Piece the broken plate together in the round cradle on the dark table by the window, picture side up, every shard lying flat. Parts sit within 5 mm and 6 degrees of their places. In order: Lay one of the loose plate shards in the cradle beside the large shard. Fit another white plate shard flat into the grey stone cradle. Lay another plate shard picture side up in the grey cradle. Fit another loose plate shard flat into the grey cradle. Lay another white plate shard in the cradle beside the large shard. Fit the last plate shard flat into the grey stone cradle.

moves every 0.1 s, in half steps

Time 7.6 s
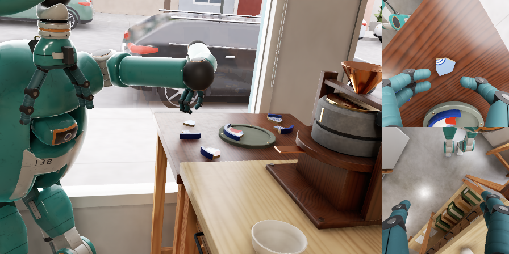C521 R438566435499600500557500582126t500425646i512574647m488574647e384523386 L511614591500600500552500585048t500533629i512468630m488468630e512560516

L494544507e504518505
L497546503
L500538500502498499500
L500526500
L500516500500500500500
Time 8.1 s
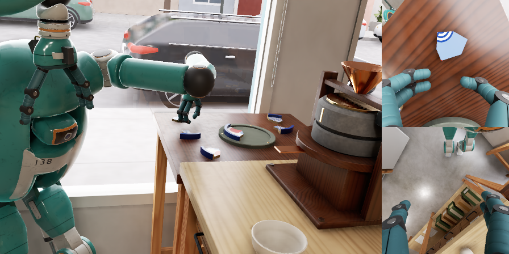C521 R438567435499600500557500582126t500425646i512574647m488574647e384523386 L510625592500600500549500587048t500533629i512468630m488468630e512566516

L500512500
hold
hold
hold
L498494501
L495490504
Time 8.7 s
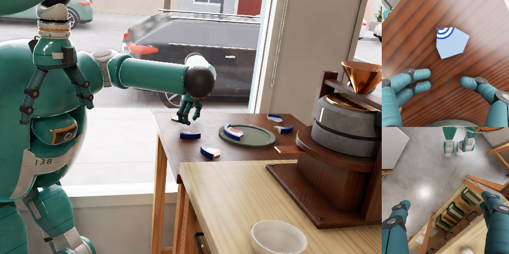C521 R438566435499600500557500582126t500425646i512574647m488574647e384523386 L510625592500600500549500587048t500533629i512468630m488468630e513566517

L482486514500498500500
L467484525500496500500
L457492533500494500500
L456502536500494500500
L466512527
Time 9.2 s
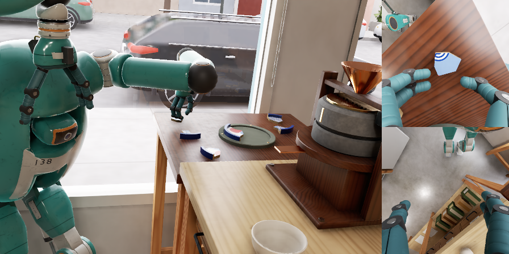C521 R438566435499600500557500582126t500425646i512574647m488574647e384523386 L501623598500600500546500589048t500533629i512468630m488468630e515565525

L479516517500498500500
L490514508
L496510502
hold
hold
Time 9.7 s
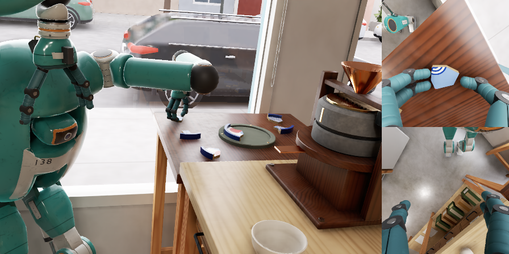C521 R438566435499600500557500582126t500425646i512574647m488574647e384523386 L498626601500600500545500589048t500533629i512468630m488468630e516566528

hold
L500502500
L501506497503498501500
L501508497
L499510498
L498510501
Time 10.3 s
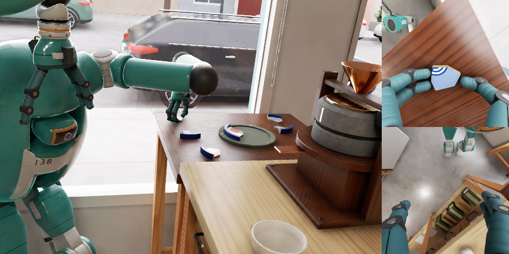C521 R438566435499600500557500582126t500425646i512574647m488574647e384523386 L499627600500600501545499589048t500533629i512468630m488468630e516567527

L500500500
hold
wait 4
L499500503t500499500i500501500m500501500
Lt500496500i500505500m500505500
hold
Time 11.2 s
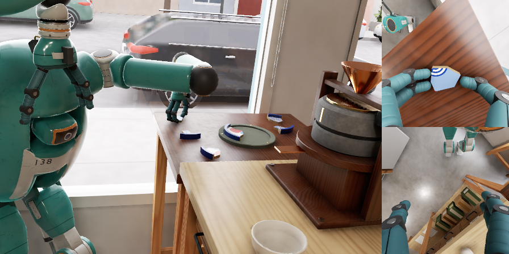C521 R438566435499600500557500582126t500425646i512574647m488574647e384523386 L498627600500600501545499589047t500533629i512469630m488469630e516567527

Li500505500m500505500
Lt500494500i500505500m500505500
Lt500499500i500499500m500505500
Li500501500m500501500
L500500500t500498499i500502499m500501499
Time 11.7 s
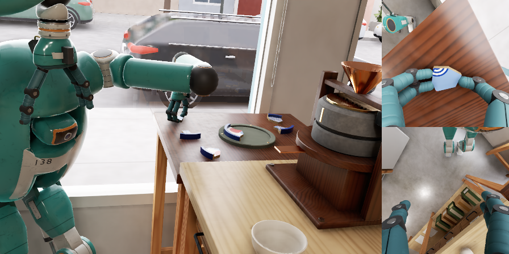C521 R438566435499600500557500582126t500425646i512574647m488574647e384523386 L498627601500600501545499589040t500530630i512472631m488474631e516567527

L500490500t500495498i500505499m500502499
L500478500500502500500i500505498m500504498
L504464498500504500500t500494498
L509454496500510500500i500505499
L518450490499524503500m500504499
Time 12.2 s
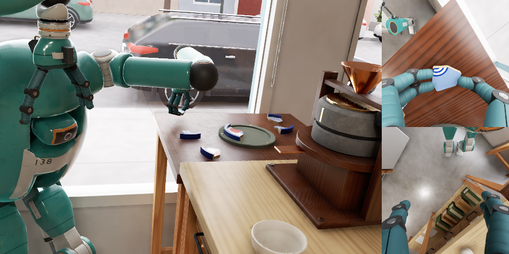C521 R438566435499600500557500582126t500425646i512574647m488574647e384523386 L500619600500600501550499587037t500528630i512473630m488475630e516564526

L531456485501538502500i500505499
L545472479500556500500t500494498
L558486472500574500500
L570496466500590500500i500506499m500502500
L577500461500600500500e484486466
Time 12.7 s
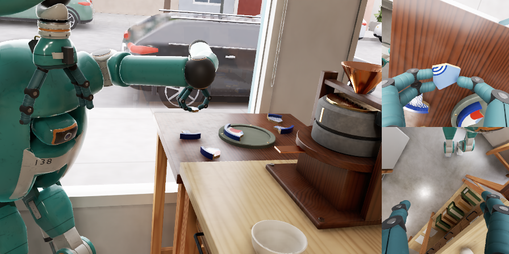C521 R438566435499600500557500582126t500425646i512574647m488574647e384523386 L512614594499600501588500547036t500528630i512473630m488477630e513560518

L583500459500606500500e484486466
L584500458500610500500e486490471
L583502459500610500500e489492479
L585500460500610500500e493490488
L585500460500610500500e496490495
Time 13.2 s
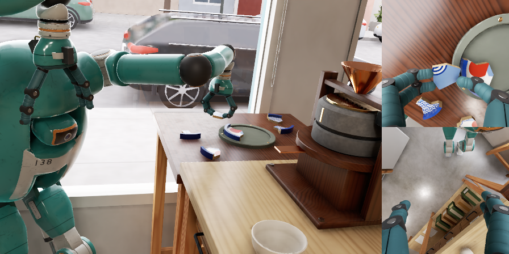C521 R438567435499600500557500582126t500425646i512574647m488574647e384523386 L538614582499600501581501441035t500528630i512474631m488477630e509557512

L583500459500608500500e497490499
L581500460500606500500e500488504
L578502463498602501500e505496513
L569506467498592501500e505498513
L556512474500576500500
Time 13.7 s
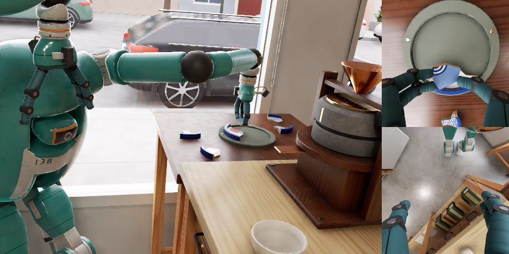C521 R438567435499600500557500582126t500425646i512574647m488574647e384522386 L557614573499600501508501400035t500528630i512474631m488477630e510555514

L544522480499558498500
L531532485497540499500
L516534491497522499500
L507526497500510500500
L502512499
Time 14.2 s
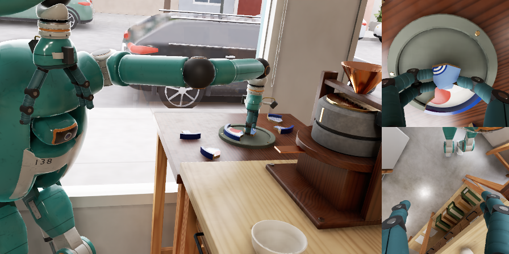C521 R438566435499600500557500582126t500425646i512574647m488574647e384523386 L564621570499600501474500403035t500528630i512474631m488477630e512559516

L500504500
hold
hold
hold
L498500505492508501500
L496500510484516504500
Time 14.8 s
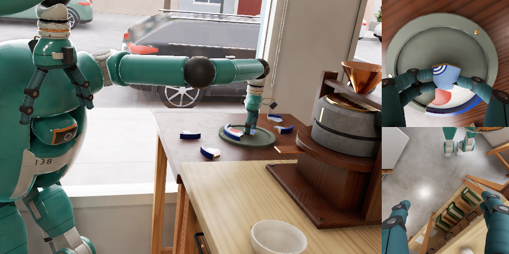C521 R438566435499600500557500582126t500425646i512574647m488574647e384523386 L564622570498600497470496405035t500528630i512474631m488477630e512559517

L496502512481520506500
L496504510481520506500e511486543
L496506506488512503500t500494497i500507497m500501500
L498508501496504502500
L499510498
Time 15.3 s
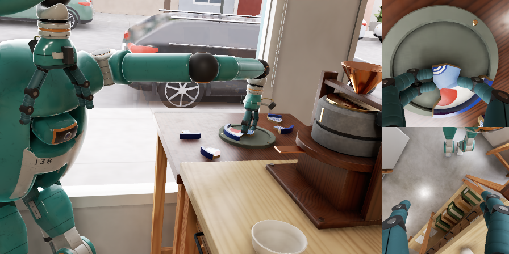C521 R438566435499600500557500582126t500425646i512574647m488574647e384522386 L563624572493599487460485409035t500527630i512474631m488477630e515557525

L497506499
L496504502
L498504501
hold
L500502500
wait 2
Lt500496498i500504499
L500500500t500499500i500501500m500501500
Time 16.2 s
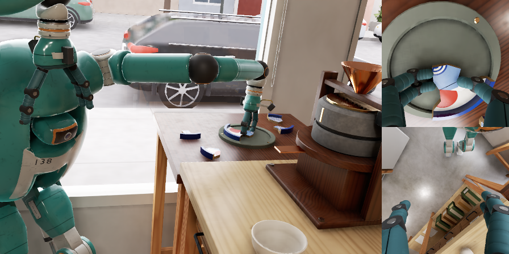C521 R438566435499600500557500582126t500425646i512574647m488574647e384522386 L562624572493599487460485409035t500528630i512474630m488477630e515558525

L500496500t500501500i500499500m500499500
L500492500t500503500i500497500m500497500
L500482500t500504500i500496500m500495500
L499468498t500505500i500495501m500492500
L491452489501504497500i500497500
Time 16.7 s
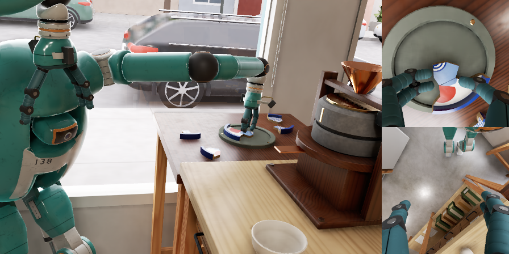C521 R438566435499600500557500582126t500425646i512574647m488574647e384522386 L562622572493599487460485409041t500531630i512471631m488474630e515556525

L478440472501510497500t500502500
L454440448504518494500e460452426
L434452426507524491500e440458397
L420472408509530490500t500499500e421474379
L415490399510534492500e406486379
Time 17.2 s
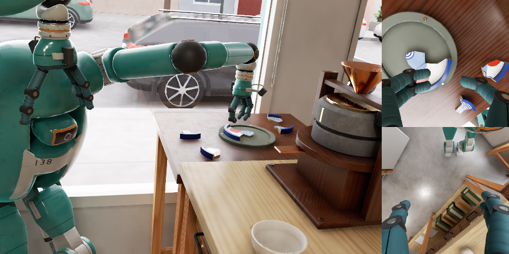C521 R438567435499600500557500582126t500425646i512574647m488574647e384523386 L549608556498600492444492418048t500533630i512468631m488469630e502547503

L410496394512536493500e390496381
L409502397512536493500e379510390
L415502405512532493500e375516407
L426502416511528495500e381518428
L446500438507520497500
